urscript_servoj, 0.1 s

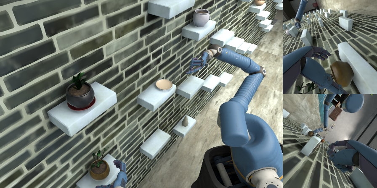R joints 112 138 -36 135 -10 38 63, 371 -474 1096, 99 -7 -12, 7 100 3, 0, tips 35 90 107, 30 118 142, 6 30 68, -9 28 62. L joints 97 38 -40 97 113 -66 -103, 874 87 845, 62 -63 -47, 68 73 -7, 116, tips 15 27 139, 23 -111 142, 6 -111 142, -11 -111 138. Torso joints 21. Camera 782 659 1836, -9 -76 -64, -99 11 1
servoj([1.9462, 2.4102, -0.6220, 2.3646, -0.1745, 0.6667, 1.1043]) # right
rq_move(255) # right
set_thumb([0.035, 0.090, 0.107]) # right
set_index([0.030, 0.118, 0.142]) # right
set_middle([0.006, 0.030, 0.068]) # right
set_ring([-0.009, 0.028, 0.062]) # right
servoj([1.6885, 0.6578, -0.7029, 1.6886, 1.9808, -1.1604, -1.7937]) # left
rq_move(0) # left
set_thumb([0.015, 0.027, 0.139]) # left
set_index([0.023, -0.111, 0.142]) # left
set_middle([0.006, -0.111, 0.142]) # left
set_ring([-0.011, -0.111, 0.138]) # left
set_torso([0.021])

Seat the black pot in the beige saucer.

set_middle([0.005, 0.030, 0.068]) # right
set_ring([-0.009, 0.028, 0.061]) # right
servoj([1.7053, 0.7162, -0.6698, 1.7392, 2.0279, -1.1846, -1.7544]) # left
set_ring([-0.011, -0.111, 0.137]) # left
